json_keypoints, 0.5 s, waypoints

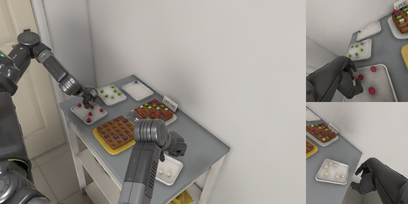R 492 -281 173, 0 0 -100, 98 18 0, 12, tips 15 27 125, 15 66 126, 6 44 74, -10 40 66, -22 39 60. L 415 255 28, 3 3 -100, -79 -61 -4, 12, tips 17 -28 106, 18 -65 108, 6 -44 74, -10 -40 66, -21 -39 59. Base. Camera 145 -672 827, 44 63 -63, 85 -53 6
{"right": {"points": [492.5, -281.8, 293.3, 476.1, -284.2, 173.3, 508.0, -278.4, 173.2], "thumb": [15.0, 27.3, 124.6], "index": [15.1, 65.8, 125.6], "middle": [6.2, 43.7, 74.2], "ring": [-9.7, 40.1, 65.9], "little": [-21.6, 39.2, 59.6]}, "left": {"points": [411.8, 252.4, 148.1, 402.9, 245.8, 27.6, 427.8, 265.1, 28.8], "thumb": [17.0, -28.1, 106.4], "index": [17.6, -65.4, 107.7], "middle": [6.0, -43.8, 74.1], "ring": [-9.8, -40.4, 66.1], "little": [-21.3, -39.1, 59.4]}, "base": [0.0, 0.0, 0.000]}

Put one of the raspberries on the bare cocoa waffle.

{"right": {"points": [492.4, -281.5, 293.3, 476.1, -284.0, 173.3, 508.0, -278.3, 173.3], "thumb": [15.2, 27.7, 124.4], "index": [15.3, 65.9, 125.6], "middle": [6.2, 43.6, 74.2], "ring": [-9.7, 40.1, 66.1], "little": [-21.3, 39.3, 59.8]}, "left": {"points": [411.1, 250.3, 127.5, 402.3, 243.6, 7.0, 427.0, 262.9, 8.2], "thumb": [16.9, -28.0, 106.4], "index": [17.8, -64.8, 107.5], "middle": [6.0, -44.1, 73.6], "ring": [-9.8, -40.4, 66.2], "little": [-20.7, -39.2, 58.6]}, "base": [-0.1, -0.1, 0.000]}
